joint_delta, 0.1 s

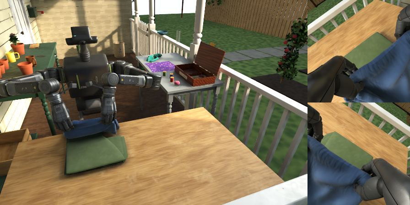R joints 110 44 -88 108 85 -77 64, 500 -120 148, -24 17 -96, 97 10 -23, 4, tips 18 44 122, 21 63 125, 4 62 125, -12 61 121, -28 60 109. L joints 98 31 -72 103 76 -88 66, 506 47 148, -24 -16 -96, -96 14 22, 3, tips 17 -41 122, 20 -60 126, 4 -59 126, -12 -57 121, -28 -54 109. Torso joints 191. Base. Camera 1419 17 756, -82 28 -50, 32 95 0

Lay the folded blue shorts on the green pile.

R493494498483496504489496t501519491i500485495m500493497r500498499l500500500 L496496497484495506488497t502478490i500516494m500509496r500501500l500500500 B500500500
